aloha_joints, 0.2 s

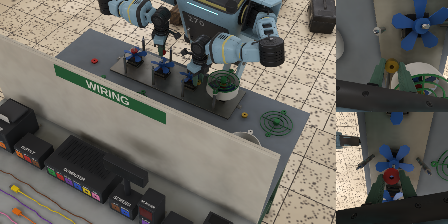R joints 106 32 -82 129 -83 99 -13, 317 -103 160, -9 -4 -100, 93 36 -10, 31. L joints 126 37 -110 128 -86 74 -13, 359 134 123, 0 0 -100, -98 20 0, 27. Torso joints 458. Base. Camera 1610 856 1445, -56 -40 -73, -59 81 1
[2.205, 0.644, -1.924, 2.239, -1.505, 1.292, -0.230, 0.24, 1.853, 0.552, -1.424, 2.251, -1.453, 1.721, -0.231, 0.29, 0.458, 0.000, 0.000, 0.000]

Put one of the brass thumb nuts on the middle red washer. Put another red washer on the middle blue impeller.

[2.206, 0.644, -1.923, 2.239, -1.504, 1.293, -0.230, 0.15, 1.839, 0.554, -1.434, 2.252, -1.473, 1.714, -0.233, 0.25, 0.458, 0.000, 0.000, 0.000]
